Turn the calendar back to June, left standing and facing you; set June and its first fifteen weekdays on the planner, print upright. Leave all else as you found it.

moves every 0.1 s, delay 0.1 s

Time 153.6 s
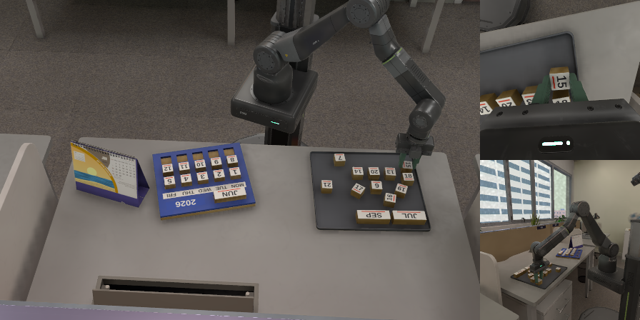C549 R644858555500600501599500486032e597739608

R489475502500502500500
R471471504500505500500
R453474507500509501500
R440483509501512501500
R433490510501514501500
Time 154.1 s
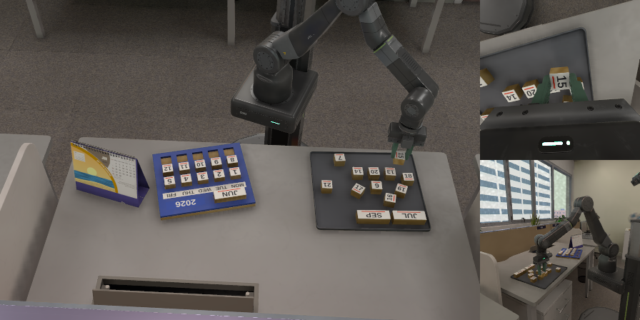C549 R632847557500600500598500479032e587729612

R431494510502515501500
R432495511502517501500
R432497511501518501500
R432497510501518501500
R432498510502519501500
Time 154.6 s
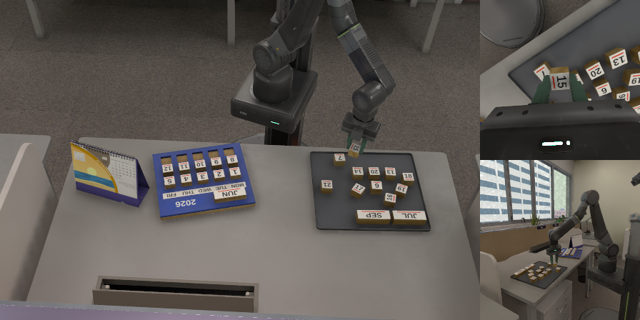C549 R595843561500600503587502451032e566718617

R432499510502519501500
R431499511502519501500
R431500511502519501500
R432501510501519501500
R432501510501519501500
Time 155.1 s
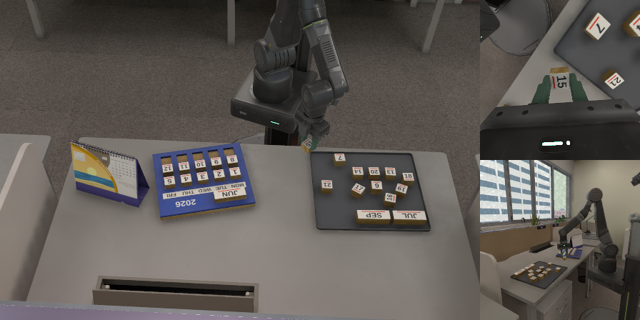C549 R554843566501600507561505421032e546713621

R432501510502518500500
R432503510502517500500
R431504510501516501500
R433505509501515501500
R436507509501513500500
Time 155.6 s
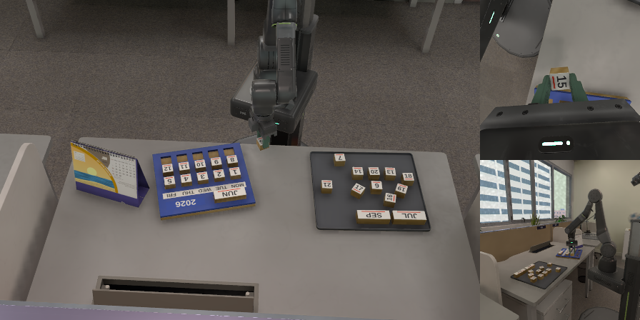C549 R520844570504600508535506406032e535713620

R447508507501510500500
R464509505501506501500
R480507502500503501500
R492504500500501501500
hold
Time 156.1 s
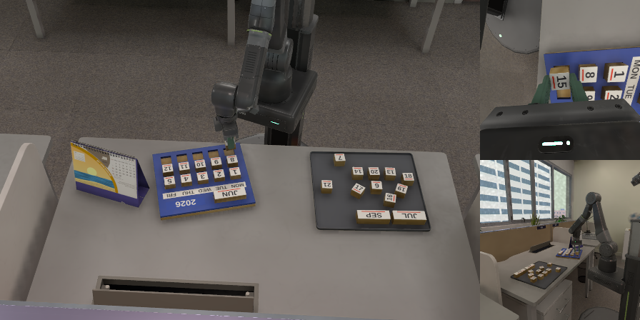C549 R496848572506599509519507402032e524716613

hold
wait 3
R501499501
hold
hold
hold
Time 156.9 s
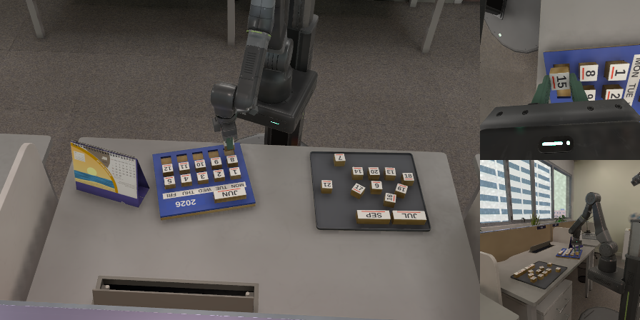C549 R496849572506599509519508402032e524716613

R501507501
R501514501
R501512500
R500507500
R499503499
R498502498499500500500
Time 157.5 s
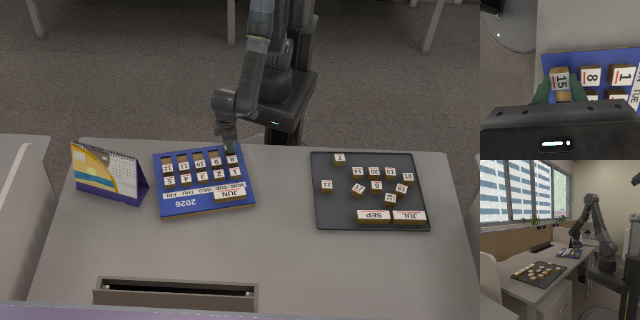C549 R496853572506599509519508402032e523718609

R499504499495500503500
R501507502492500506510
R501505502493500505505
hold
hold
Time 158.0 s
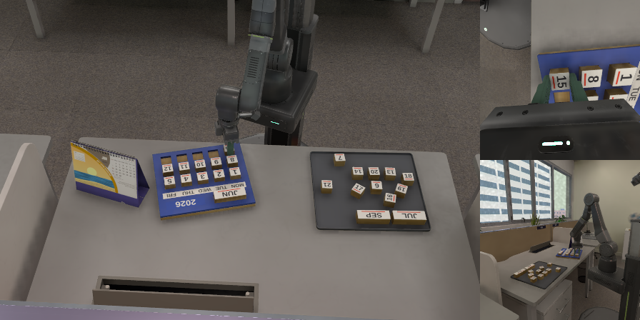C549 R496856572500600500519500402041e524717610

hold
R500499500
R500498500
R501490500
R506481499
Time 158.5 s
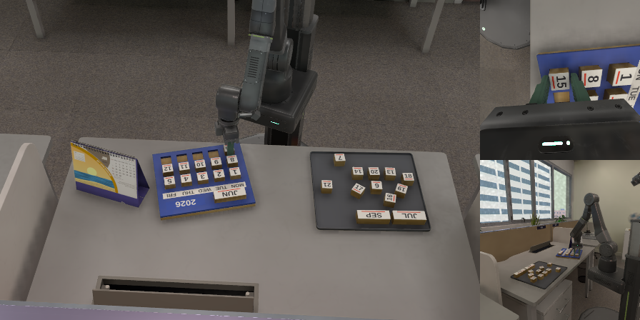C549 R496856572500600500519500402037e524717610

R525479491500502500500
R545483481500504500505
R557488475500505500500
R561493473500506500500
R563496473500506499500
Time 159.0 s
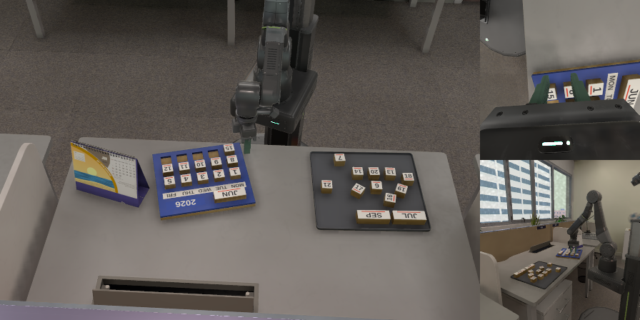C549 R513847565500600500514500401037e533714617

R563498473500507499500
R563499473500507499500
R563500473500507499500
R563501473500508499500
R563502472500508499500
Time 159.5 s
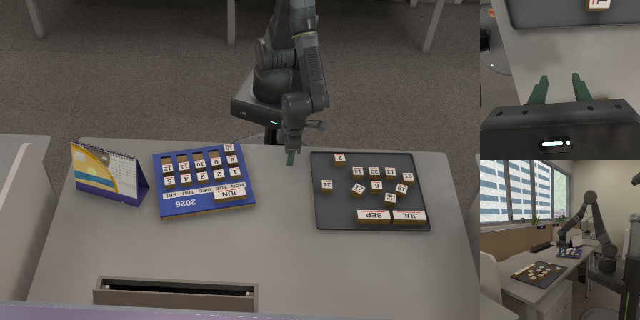C549 R548846551499600500501500400042e548717611

R563502473500508499500
R563503473499508499500
R562504473499507499500
R562504473500507500500
R562505473500507500500
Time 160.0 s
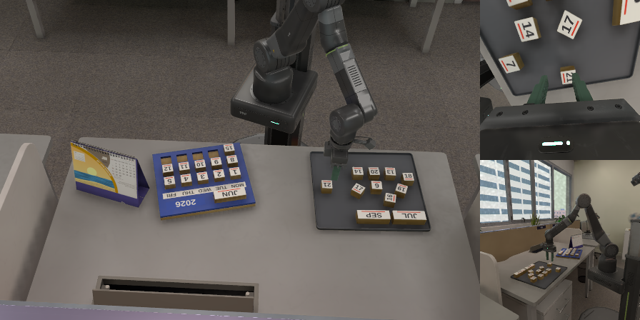C549 R583847537500600500486500401042e565725602

R562506473500506499500
R559507474500505499500
R553508477499505499500
R539509483499504499500
R524508490
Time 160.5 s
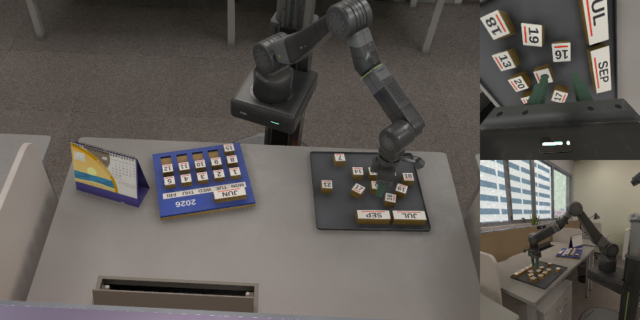C549 R617851524499600500475500403042e583740592

R511505495
hold
hold
hold
hold
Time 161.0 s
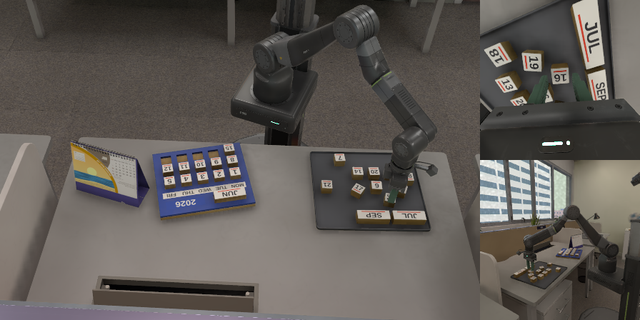C549 R624853521500600500474500403042e587744590

R499499501
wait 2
R499507501
R500514501
R500512501
R500506501500501500460
